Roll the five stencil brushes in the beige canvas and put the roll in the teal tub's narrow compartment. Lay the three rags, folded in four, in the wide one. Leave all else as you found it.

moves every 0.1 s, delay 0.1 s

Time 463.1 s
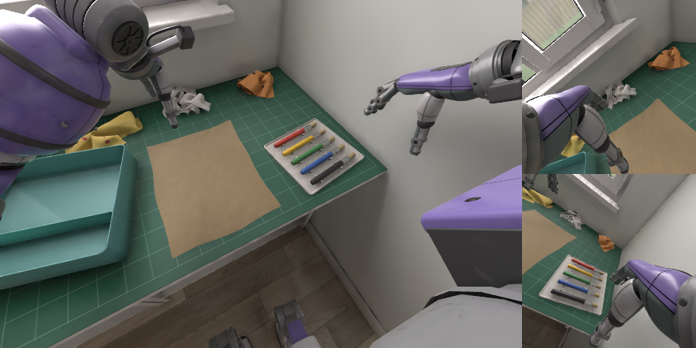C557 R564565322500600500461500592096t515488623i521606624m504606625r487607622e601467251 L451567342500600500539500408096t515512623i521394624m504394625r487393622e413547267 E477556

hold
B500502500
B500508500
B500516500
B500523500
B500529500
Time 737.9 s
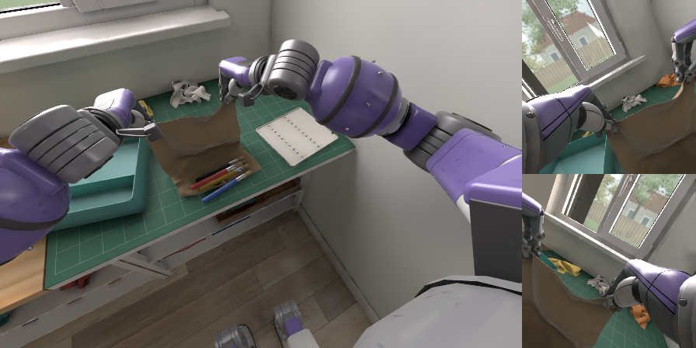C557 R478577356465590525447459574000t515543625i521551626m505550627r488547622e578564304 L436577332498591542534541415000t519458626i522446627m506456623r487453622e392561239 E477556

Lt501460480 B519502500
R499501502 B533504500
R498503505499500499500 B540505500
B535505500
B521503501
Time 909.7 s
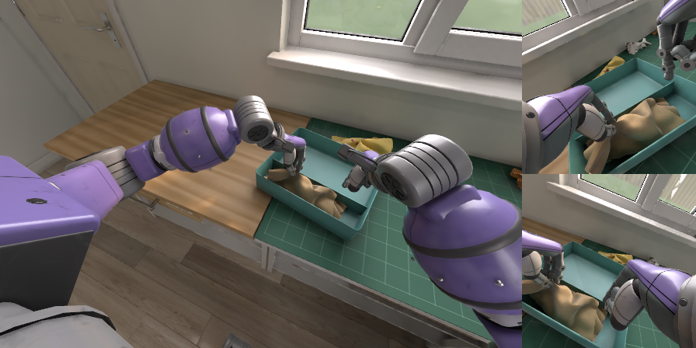C550 R551592319480597513555500584000t521544580i517548625m506543575r490540566e587580238 L524604340514598483433497426000t516459624i522447625m503451625r487453622e430570308 E528550

R497507505505500500500 L500504501502500497500
R496506504505500500500 L500504501502500497500
R496506504505500500500 L501503502503500497500
R496506504504500500500 L501504502503500498500
R497506505504500500500 L500504502502500498500
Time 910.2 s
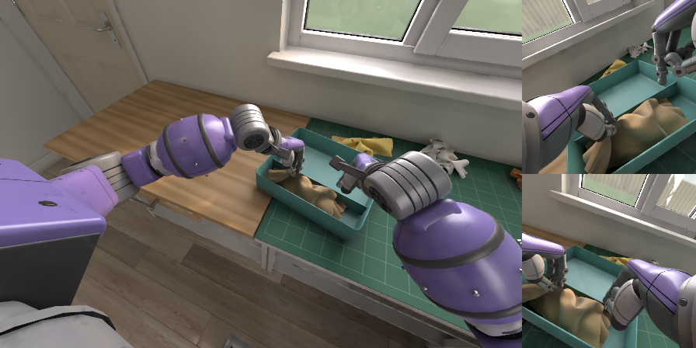C550 R549595322480596521555493583000t521544580i517548625m506543575r490540566e585583235 L524606341519597488433504426000t516459624i522447625m503451625r487453622e428572306 E528550

R496507505505499501500 L500504502502500497500
R496507505505499501500 L500504502502500497500
R497507504504500500500 L500504501502500497500
R497506504504500500500 L500504502503500498500
R496507504505500500500 L500504502503500497500
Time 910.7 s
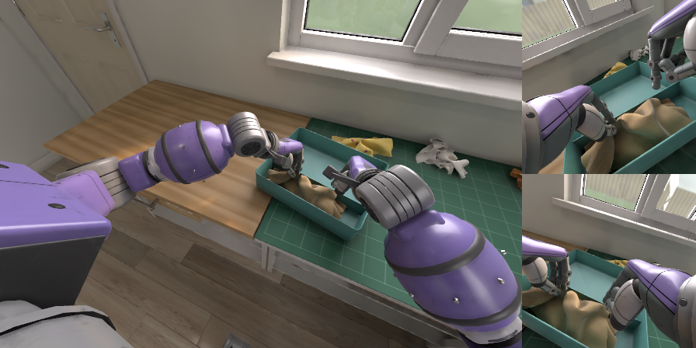C550 R547599325480594528555487583000t521544580i517548625m506543575r490540566e584586233 L525608342523597491434509426000t516459624i522447625m503451625r487453622e426573304 E528550

R496506505505500500500 L500504502502500497500
R496506505504500500500 L500504502502500497500
R496507505504500501500 L501504502503500498500
R497507504505500501500 L500504501503500498500
R497506504505499500500e500502496 L500504501502500497500
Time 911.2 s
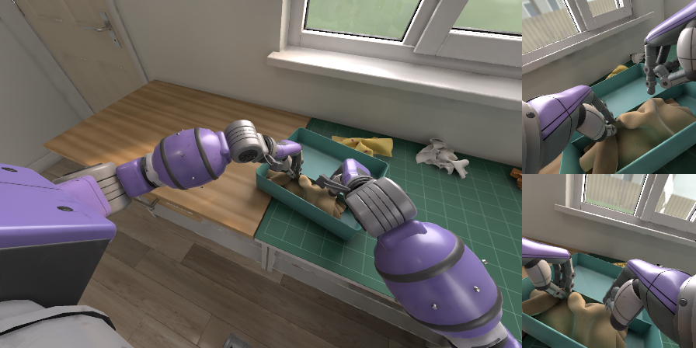C550 R541602327479591535555481582000t521544580i517548625m506543575r490540566e578589230 L521610343528596496434516427000t516459624i522447625m503451625r487453622e421575302 E528550

R496506504504499500500e500501497 L500503502502500497500
R497505504503500500500 L500503502502500498500
R498504503502500500500 L501502501
R499502501502500500500
hold
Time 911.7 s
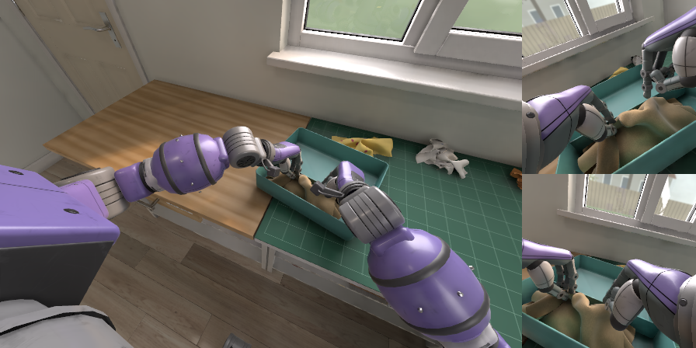C550 R544604329479589540554476581000t521544580i517548625m506543575r490540566e581589229 L525611344531595499435520427000t516459624i522447625m503451625r487453622e424576300 E528550

R500500500 L500500500
hold
hold
R500502500
R500504500
R500506500
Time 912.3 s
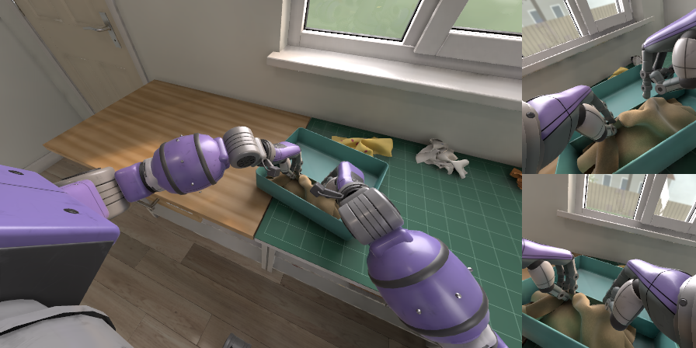C550 R544605330479589541554476581000t521544580i517548625m506543575r490540566e581590229 L525611344531595499435520427000t516459624i522447625m503451625r487453622e424576300 E528550

R499507500
R499508500
R499508500
R499508500
R499508500
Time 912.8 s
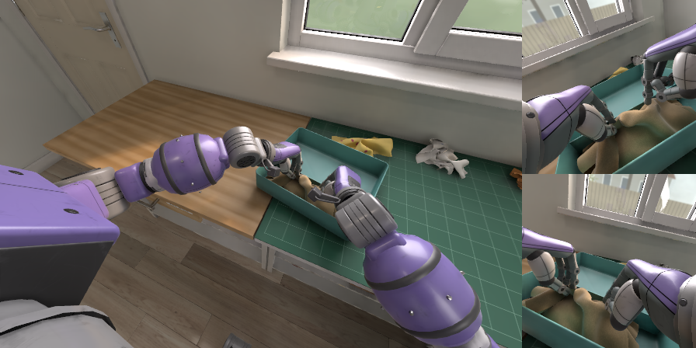C550 R543609330479589541554476581000t521544580i517548625m506543575r490540566e580591227 L525611344531595499435520427000t516459624i522447625m503451625r487453622e424576300 E528550

R499508500
R500509500
R500509501
R499508500
R499508500
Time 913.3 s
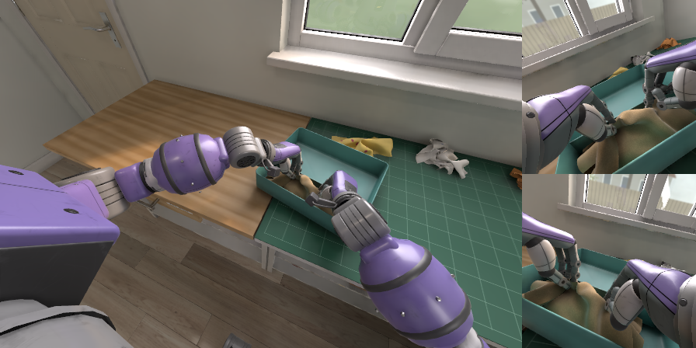C550 R543613330478589541554476581000t521544580i517548625m506543575r490540566e579592226 L525611344531595499435520427000t516459624i522447625m503451625r487453622e424576300 E528550

R499508500
R500507500
R500505500
hold
hold
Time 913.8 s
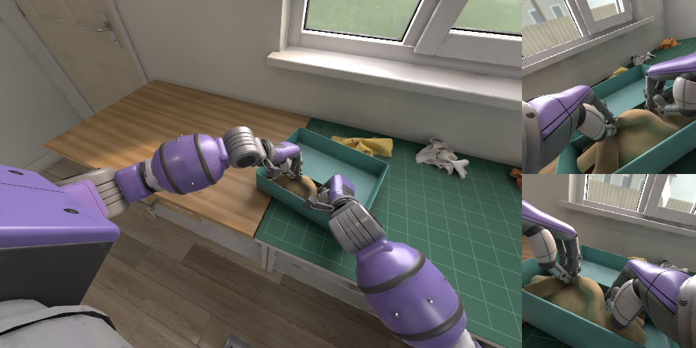C550 R543616330479589541554476581000t521544580i517548625m506543575r490540566e578593225 L525611344531595499435520427000t516459624i522447625m503451625r487453622e424576300 E528550

hold
hold
hold
hold
R500501500499500500500
hold
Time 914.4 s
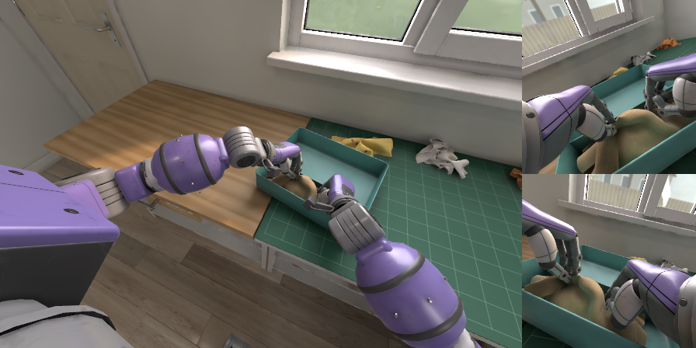C550 R543616330478589541554476581000t521544580i517548625m506543575r490540566e578593225 L525611344531595499435520427000t516459624i522447625m503451625r487453622e424576300 E528550

R500502500498501499500
R501502499498501498500
R501502499498501498500
R502502499498500499500
R503501498498500499500
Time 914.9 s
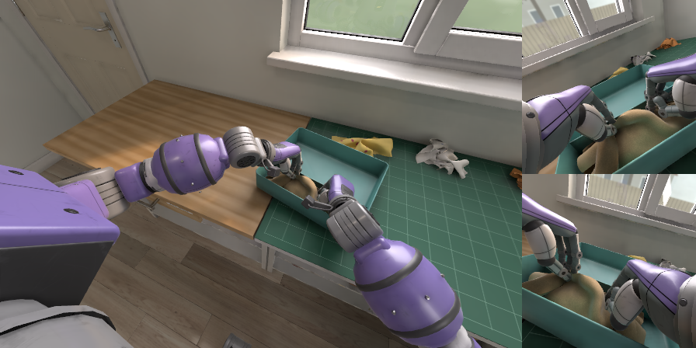C550 R543617329481590539554477581000t521544580i517548625m506543575r490540566e577593226 L525611344531595499435520427000t516459624i522447625m503451625r487453622e424576300 E528550

R505501497498501498500e505497501
R505500497498501498500
R505500497499500498500
R504500497499500498500i499500500
R504500497498501498500
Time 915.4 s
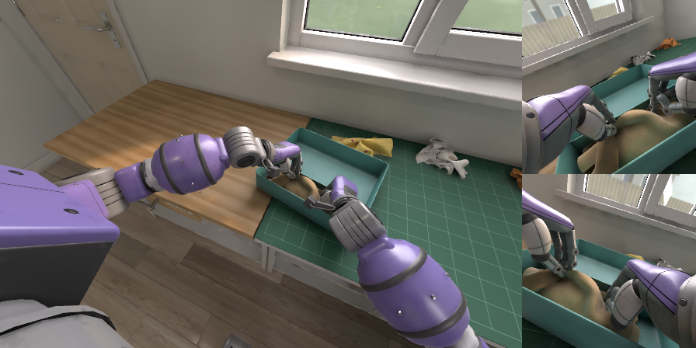C550 R542618328484592536554478581000t521544580i517548625m506543575r490540566e575592226 L521612344531595499434520427000t516459624i522447625m503451625r487453622e420576300 E528550

R504500497498501498500
R504500497
R504500497499500498500
R504500497498500498500
R504500497498501498500
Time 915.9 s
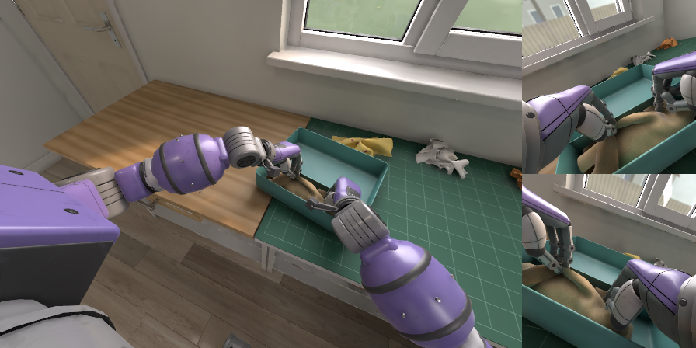C550 R548617326487593534554478581000t521544580i517548625m506543575r490540566e580591226 L525611344531595499435520427000t516459624i522447625m503451625r487453622e424576300 E528550

R505500497498501498500
R505500497
R505499497499500498500
R504500497498501498500
R504500497498501498500
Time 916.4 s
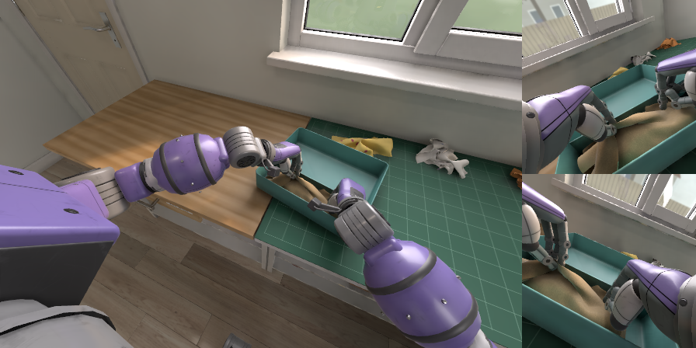C550 R550617324491595531554479581000t521544580i517548625m506543575r490540566e581591226 L525611344531595499435520427000t516459624i522447625m503451625r487453622e424576300 E528550

R504500497498500498500
R504500497499500498500
R503500498
R502500499499501499500
hold
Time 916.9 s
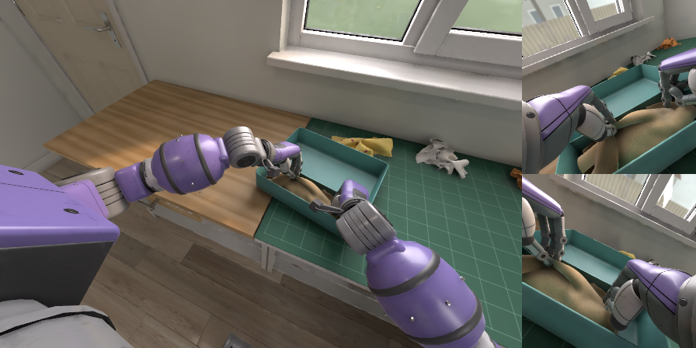C550 R552617323494595529554479581000t521544580i517548625m506543575r490540566e582590225 L525611344531595499435520427000t516459624i522447625m503451625r487453622e424576300 E528550

hold
R500500500
hold
Lm501504498r500499500
Lt500493497i499502499m501497500r499493501
L500499500t499509500i499489500m500488500r499484501
Lt499520500i499485500m500476501r499473502
L499498500t499523501i499482500m500482500r500482500
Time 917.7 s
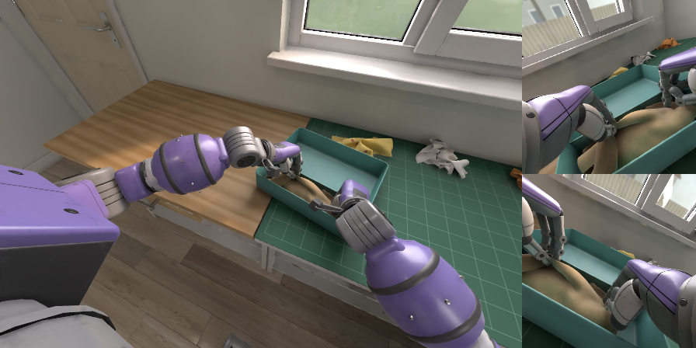C550 R552617323494596528555479581000t521544580i517548625m506543575r490540566e582590226 L525611344531595499435520427000t516459623i521445625m504447625r487446622e424576300 E528550

Lt500515500i500487500m500487500r501488499
L500499500499500500500t500506500m500495500r501493498
L500499499r501495499
L500498499r500497500
L499498500500500501500
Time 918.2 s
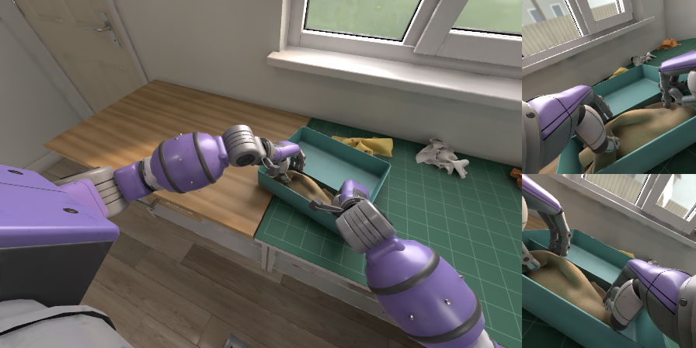C550 R552617323494596528555479581000t521544580i517548625m506543575r490540566e582590226 L525610344531595498435520427040t515481624i521426625m504426625r488426621e424575301 E528550

L500498500
L500498500
L500499499499500500500
L499499500
L500498500
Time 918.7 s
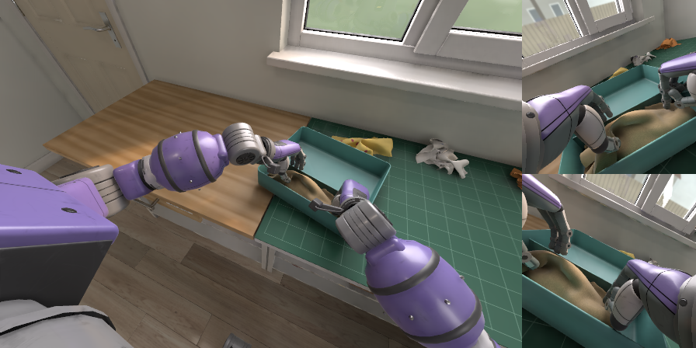C550 R552617323494596528555479581000t521544580i517548625m506543575r490540566e582590226 L525609343530595498434519427041t515481624i521425625m504426625r487425621e424575301 E528550

L500498500499500501500
L500498499
hold
hold
L500499500
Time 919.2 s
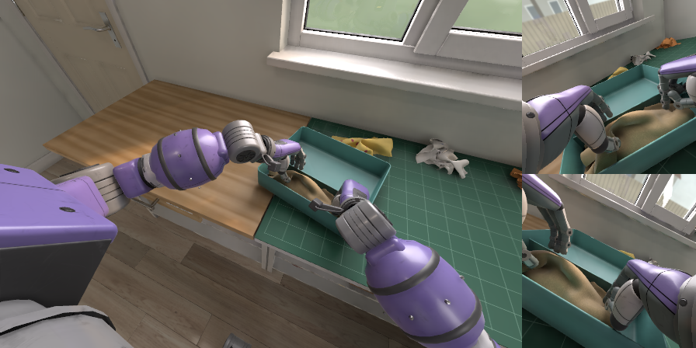C550 R549618323494596528555479581000t521544580i517548625m506543575r490540566e578591225 L521609343529596496434517427041t515481624i521425625m504426625r487425621e420575302 E528550

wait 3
L500498500
L499496500500500501500
L499494500
L499492500500500501500
L499491500500500501500
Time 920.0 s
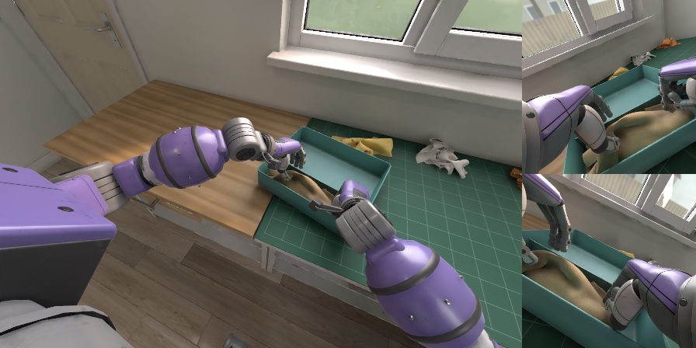C550 R552617323494596528555479581000t521544580i517548625m506543575r490540566e582590226 L524607343529596496434517427041t515481624i521425625m504426625r487425621e424574302 E528550

L498491501500500502500
L498491501
L499491500500500501500
L499491500500500501500
L499491500500500502500
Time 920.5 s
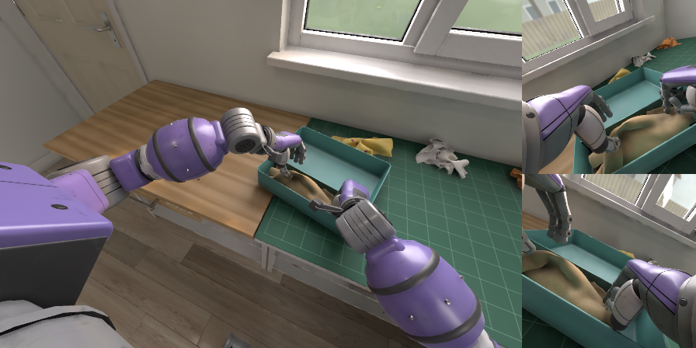C550 R549618323494596528555479581000t521544580i517548625m506543575r490540566e578591225 L520603343526596496434515427041t515481624i521425625m504426625r487425621e420573304 E528550

L498492501
L499495500
L499498500
hold
hold
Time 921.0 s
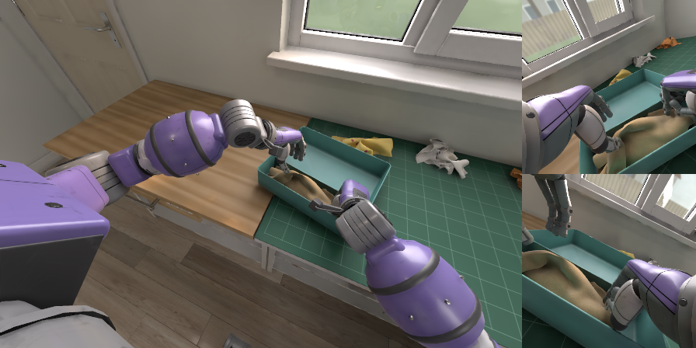C550 R552617323494596528555479581000t521544580i517548625m506543575r490540566e582590226 L523599343525597497434514427041t515481624i521425625m504426625r487425621e424571305 E528550

hold
L501501500500499501500t500506500i500494500m500494500r500494500
L502502500t500511500i500489500m500488500r500489500
L503503500499500502500t500516500i500484500m500484500r500484500
L503503501499500502500t500517500i500484500m500483500r500483500
L504504501500500502500t500517500i500483500m500482500r500486500
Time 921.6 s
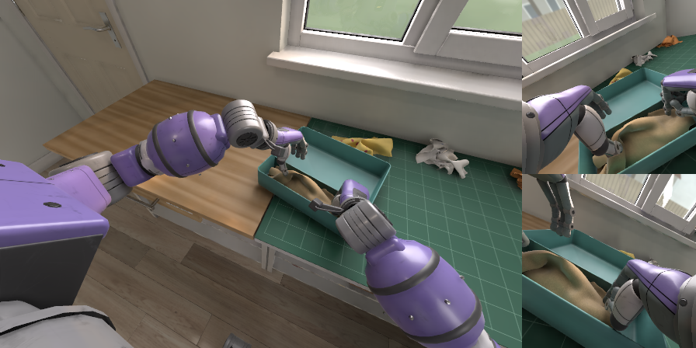C550 R552617323494596528555479581000t521544580i517548625m506543575r490540566e582590226 L523600344523597496434513426062t515491624i521415625m504415626r487414622e425571305 E528550

L504504501500500502500t500514499i500490500m500486499r500488500
L504504501500500502500
L504504501500499503500i500497500m500497500r500495500
L504504500t500501500r500498500
L504504501499500502500
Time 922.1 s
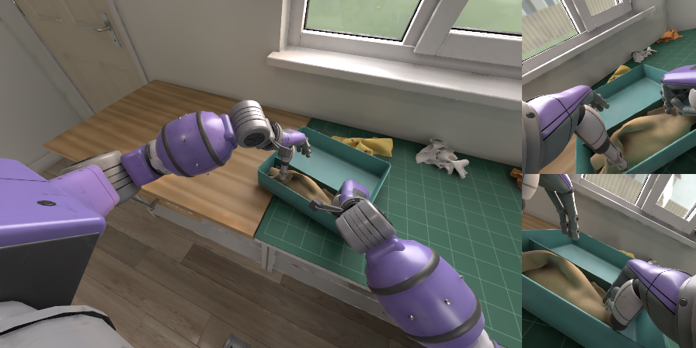C550 R552617323494596528555479581000t521544580i517548625m506543575r490540566e582590226 L525602344519598496434510426096t515510623i521398625m504395625r487396622e429572306 E528550

L503504501499500502500
L504504501500499503500
L504504501500499503500
L504504501500500502500
L503504501500500502500
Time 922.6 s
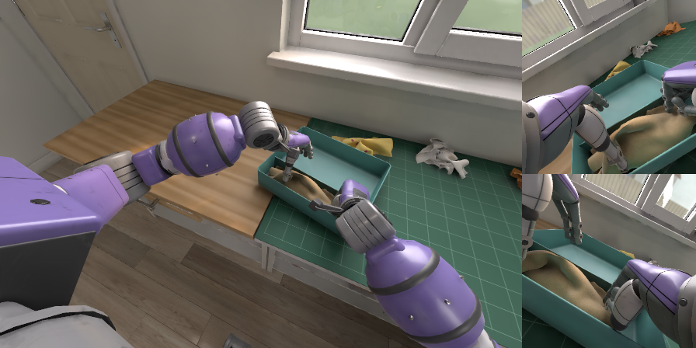C550 R553617323494596528555479581000t521544580i517548625m506543575r490540566e582590226 L527604344515599495434506425096t515511623i521396625m504395626r487395622e433573307 E528550

L504504500500500502500
L504504501500500502500
L504504501500500503500
L503504501499499503500
L504504500
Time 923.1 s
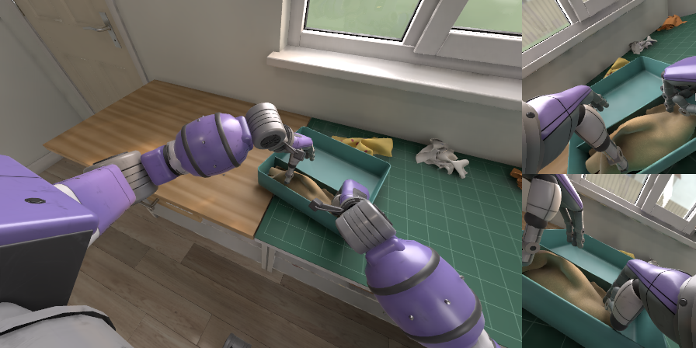C550 R552617323494596528555479581000t521544580i517548625m506543575r490540566e582590226 L529606345511599495434504425096t515511623i521396625m504395626r487395622e436573308 E528550

L504504501500500502500
L503504501500500502500
L502505501500500502500
L501506500
L501506500
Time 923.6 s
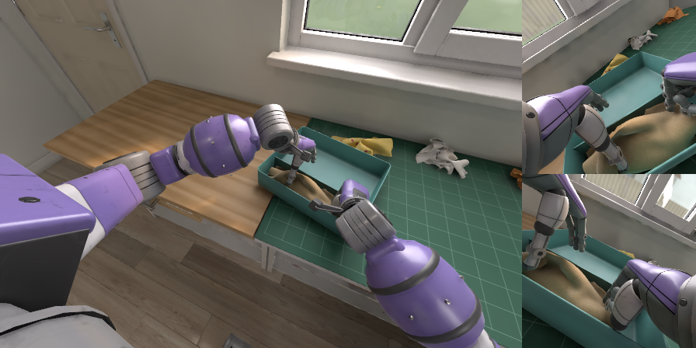C550 R552617323494596528555479581000t521544580i517548625m506543575r490540566e582590226 L530608345507600494434500424096t515511623i521396625m504395626r487395622e439574309 E528550

L501507500
L500507500
L500507500
L500508500
L500508500
